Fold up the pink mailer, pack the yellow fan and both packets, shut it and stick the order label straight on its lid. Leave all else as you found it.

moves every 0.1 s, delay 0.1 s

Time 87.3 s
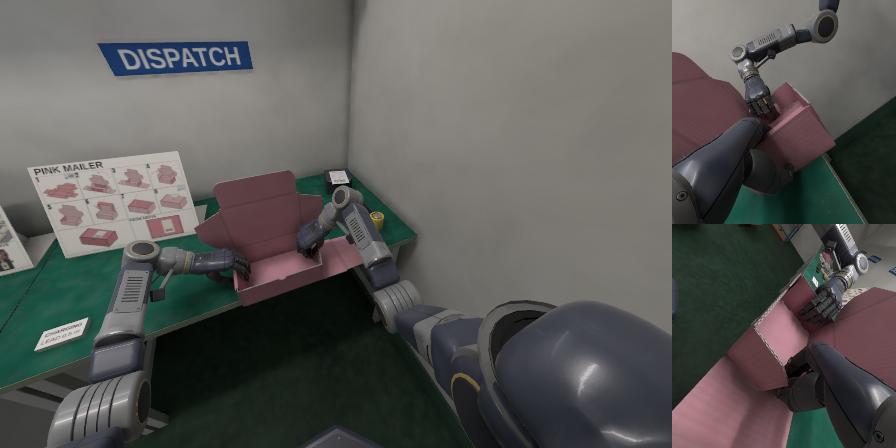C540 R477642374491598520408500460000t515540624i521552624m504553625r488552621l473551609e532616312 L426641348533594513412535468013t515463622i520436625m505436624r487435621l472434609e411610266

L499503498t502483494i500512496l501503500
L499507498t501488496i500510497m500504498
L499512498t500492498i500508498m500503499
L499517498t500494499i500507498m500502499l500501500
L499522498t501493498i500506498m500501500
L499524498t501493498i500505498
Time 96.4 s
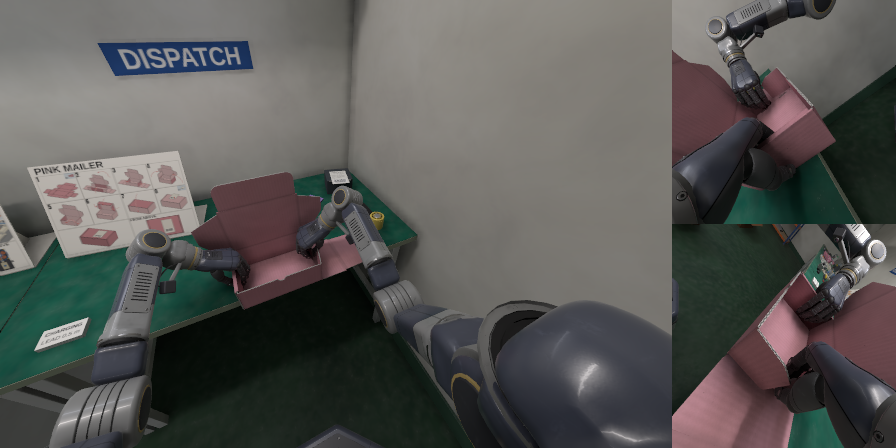C540 R477642373491598519408500460000t514539624i520551624m505553625r488553621l473554609e532616312 L426642346513599506409514461005t516464625i521444626m505444626r487444622l473440609e412612265

Rt500502499i500498499m500499500r500499500l500499500 Lt500499500i500501500m500501500r500501500
Rt500499500i501501500m500501500r500501500l500501500 Lt500501500i500499500m500499500r500499500l500499500
Rt500498500i501503500m500503500r500503500l500502500 Lt500502500i500497500m500497500r500497500l500497500
Rt501497500i500504500m500504500r500504500l500504500 Lt500503500i500496500m500496500r500496500l500495500
Rt501494500i500507500m500508500r500508500l499509500 L500500499t500506500i500493500m500493500r500496499l500493500
Rt501493500i500508501m500508500r500508500l500507500 Lt500506499i500492499m500492499r501492499l500494500
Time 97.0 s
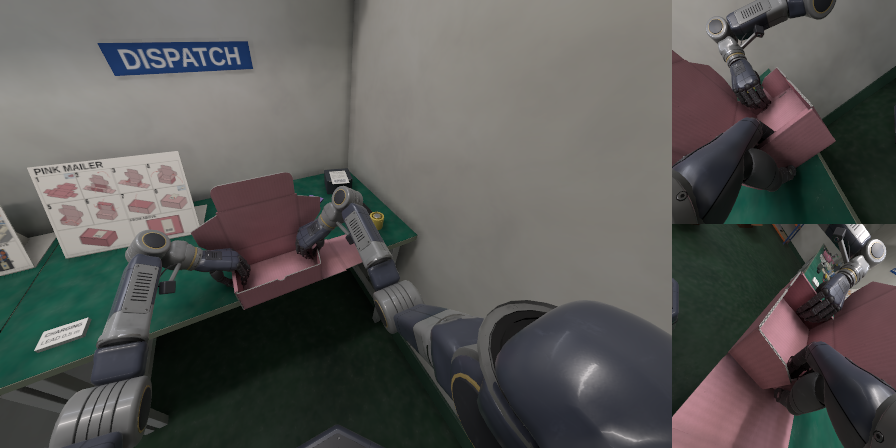C540 R477642373492598519408500460005t514536624i520555624m504556625r488557622l473557609e532616312 L426642346513599506409514461012t516467625i521440626m504440626r487441623l473436609e412612264

Rt500495500i501507501l500508500 Li500495499m500495499
hold
hold
R500491499t500498500i500503500m500503500r500503500l500503500 L501500499t500502500i500498500m500497500r500497500l500498500
R500470499i500503500 L502500499499500502500
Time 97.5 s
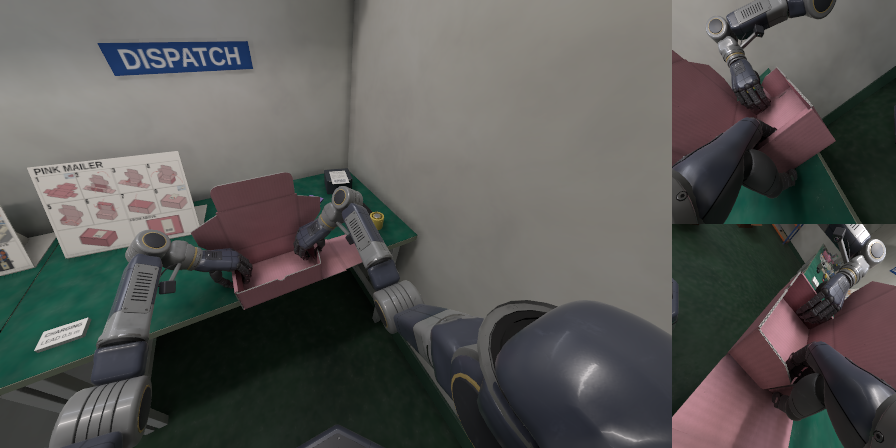C540 R477642373492598519408500460018t515530624i521563625m504564625r488564622l473566609e532616312 L426642346513599506409514461023t515472624i521434625m504434625r488434622l473432609e412612264

R502455499500501500500t500495500i500506500m500505500r500505500l500505500 L503499500t500504500i500496500m500495500r500496500l500496500
R507455496499503501500 L503498500499501502500
R516465493496507504500t500493500i500507500m500506500r500506500l500507500 L503499499499500503500t500505500i500495500m500496500r500496500l500495500
R529482489493513508500t500494500i500506500m500506500r500506500l500506500 L503499500499500503500
R539495484491518511500t500493500i500506500m500506500r500506500l500506500 L503499500499500502500t500505500i500495500m500496500r500495500l500495500
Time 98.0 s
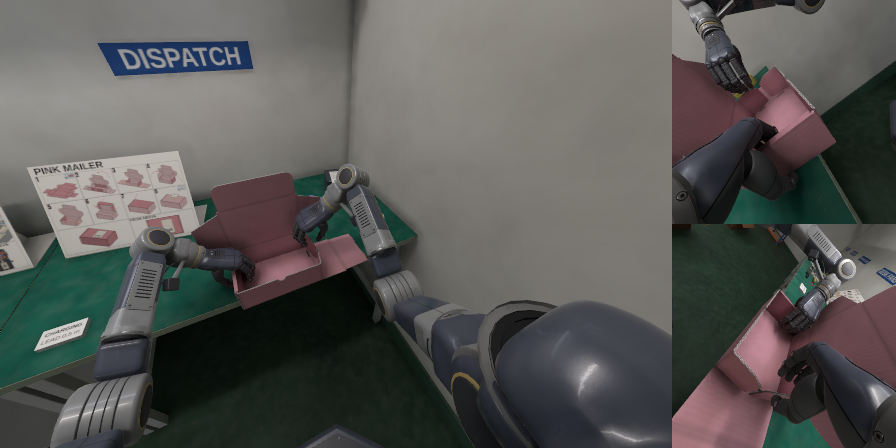C540 R482622371489598517406495468032t515523624i521571625m504571625r488571622l473573609e535614314 L427642346509600503408509461034t515477624i521429625m504428625r488428622l473426609e412611266

R543500482491520513500t500492500i500507500m500507500r500507500l500506500 L503498500499500502500
R542502482491521512500r500506500l500505500 L503498500499500503500t500505500i500496500m500495500r500495500l500496500
R539504482490521512500t501491500i500508500m500509500r500509500l499509500 L503499500
R536507482492520512500t501495500i500505500m500505500r500505500l499505500 L502499500500500502500t500505500i500495500m500495500r500496500l500495500
R533513482497519513500t500491500i500509500m500509500r500508500l500508500 L502499500499500503500
